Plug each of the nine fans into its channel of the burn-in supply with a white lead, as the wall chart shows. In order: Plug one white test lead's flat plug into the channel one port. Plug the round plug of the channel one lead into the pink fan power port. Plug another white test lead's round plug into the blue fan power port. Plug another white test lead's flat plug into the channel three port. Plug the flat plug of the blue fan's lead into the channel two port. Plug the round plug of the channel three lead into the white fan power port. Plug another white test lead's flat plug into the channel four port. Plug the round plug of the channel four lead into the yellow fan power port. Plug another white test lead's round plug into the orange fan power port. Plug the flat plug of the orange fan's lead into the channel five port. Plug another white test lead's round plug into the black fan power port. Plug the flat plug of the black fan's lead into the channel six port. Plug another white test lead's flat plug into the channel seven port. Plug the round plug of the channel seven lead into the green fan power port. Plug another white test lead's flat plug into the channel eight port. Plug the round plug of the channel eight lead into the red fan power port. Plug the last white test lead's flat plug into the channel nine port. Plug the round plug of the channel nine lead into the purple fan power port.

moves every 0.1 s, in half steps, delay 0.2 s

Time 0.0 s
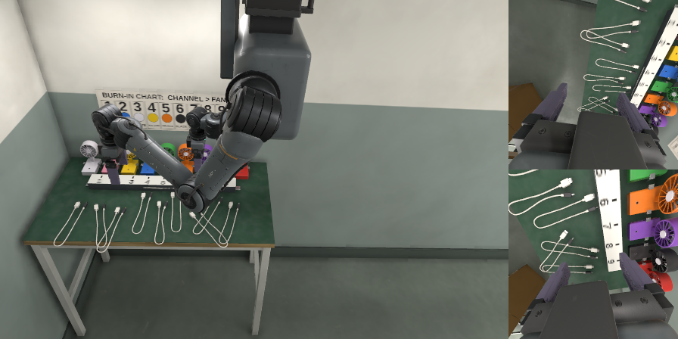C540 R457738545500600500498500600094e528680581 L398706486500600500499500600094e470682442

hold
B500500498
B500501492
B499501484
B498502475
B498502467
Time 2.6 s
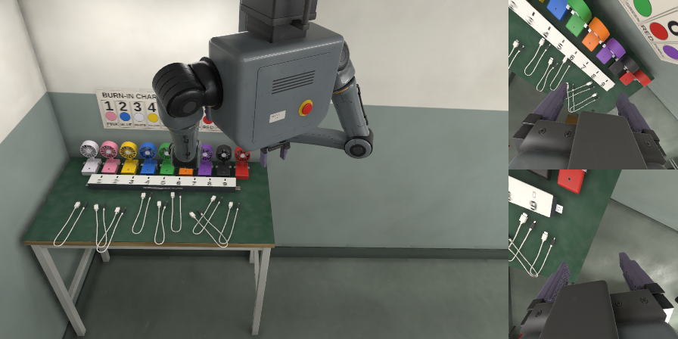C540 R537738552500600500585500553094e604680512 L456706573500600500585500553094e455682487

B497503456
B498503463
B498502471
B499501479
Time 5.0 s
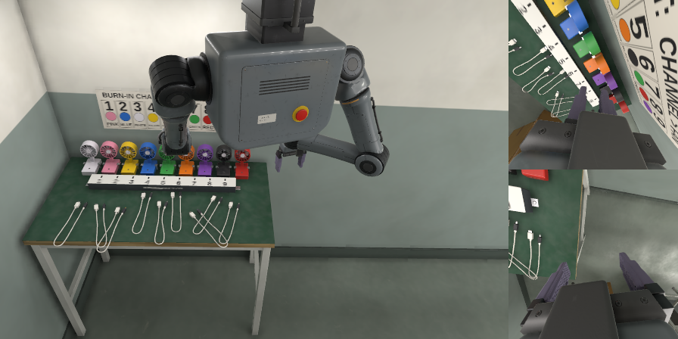C540 R551738544500600500594500534094e609680488 L425708587508600504560492580026e444680501

L410502491504470496500
L411502485504470494500
L411504479504468494500
L413506473504468494500
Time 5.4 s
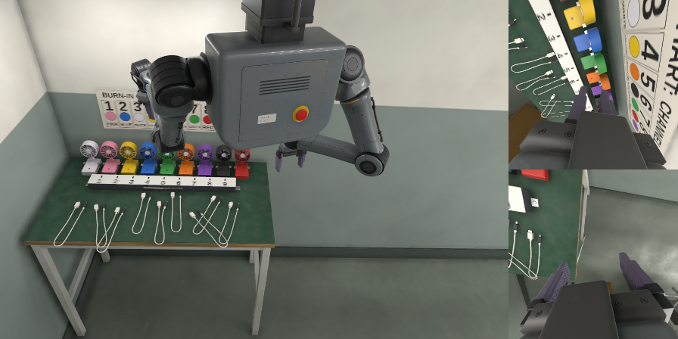C540 R551738544500600500594500534094e609680488 L407709585510599508542489590026e439678503

L415508469504470492500
L417506469504470492500
L421506467506470492500
L425508465506470492500
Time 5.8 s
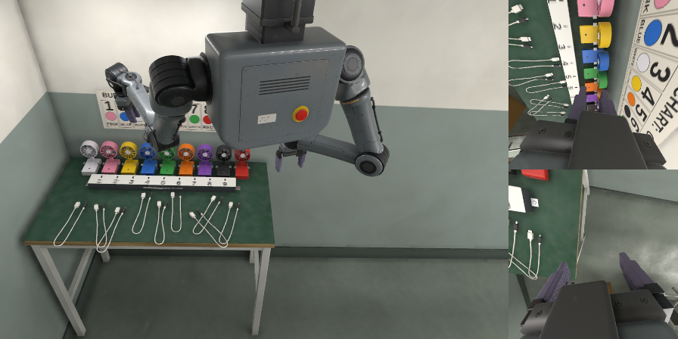C540 R551738544500600500594500534094e609680488 L388710580513598514519484597026e433676503

L427508463506468492500
L428506461506468492500
L434506458506470492500
L438508458506470490500
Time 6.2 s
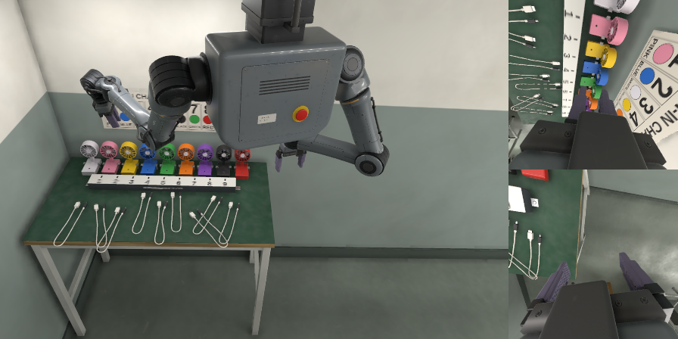C540 R551738544500600500594500534094e609680488 L370712572516596522493479598026e428674504

L440510458508470490500
L444510458508470490500
L448514456508470490500
L452514456508472490500
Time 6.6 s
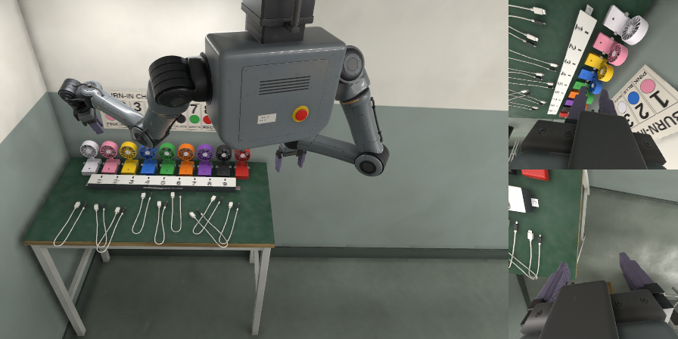C540 R551738544500600500594500534094e609680488 L356713563518593531469475592026e424672504

L463512463506478492500
L475508475504484494500
L488504488502490496500
hold
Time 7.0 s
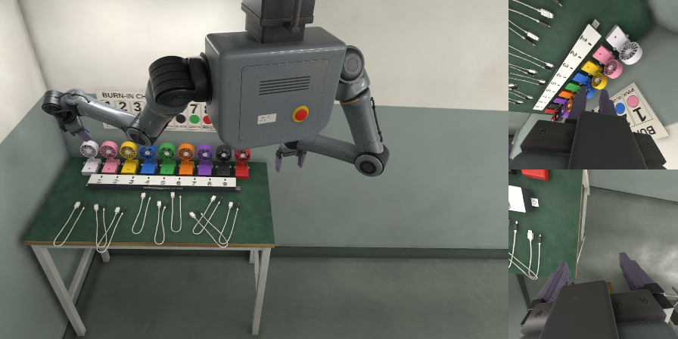C540 R551738543500600500594500534094e609680488 L345716553518590540447474581026e420671504

L500500500
hold
L500502498
L492504490502496498500
L483506481506488494500
